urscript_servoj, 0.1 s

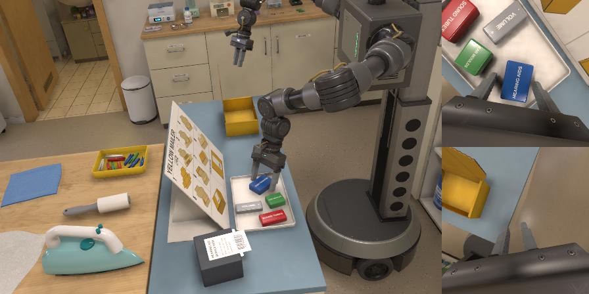R joints 111 48 -111 108 -62 3 -65, 569 -288 164, 29 20 -94, 59 -81 1, 25. L joints 100 51 -123 105 -65 -21 3, 531 437 24, 26 22 -94, 65 -76 0, 76. Torso joints 709. Base. Camera 600 1461 882, 5 -83 -56, -99 2 -11
servoj([1.9367, 0.8326, -1.9375, 1.8874, -1.0790, 0.0515, -1.1379]) # right
rq_move(198) # right
servoj([1.7375, 0.8893, -2.1442, 1.8401, -1.1349, -0.3604, 0.0553]) # left
rq_move(79) # left
set_torso([0.709])
set_base([0.000, 0.000, 0.0000])

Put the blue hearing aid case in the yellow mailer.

servoj([1.9337, 0.8330, -1.9386, 1.8866, -1.0769, 0.0499, -1.1397]) # right
servoj([1.7349, 0.8871, -2.1521, 1.8405, -1.1242, -0.3667, 0.0571]) # left
set_base([0.000, 0.000, -0.0001])
